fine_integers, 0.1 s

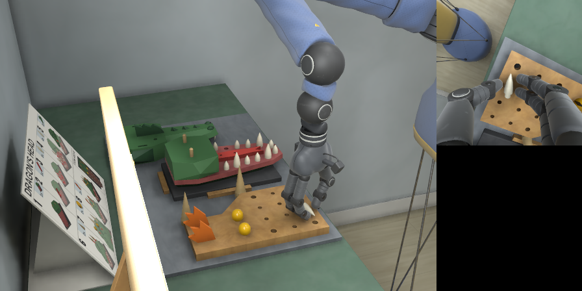R 538 86 54, 0 0 -100, 87 49 -1, 26, tips 0 -25 176, 15 23 178, -15 23 178. Base. Camera 870 1090 809, -10 -87 -49, -99 13 -3
53787,8600,5422,-15864,-27092,96,2571,0,-2498,17637,1517,2325,17776,-1517,2321,17796,0,0,0

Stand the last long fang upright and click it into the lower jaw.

53765,8592,5382,-15863,-27094,98,2507,0,-2303,17636,1517,2143,17781,-1517,2191,17786,-3,5,-1
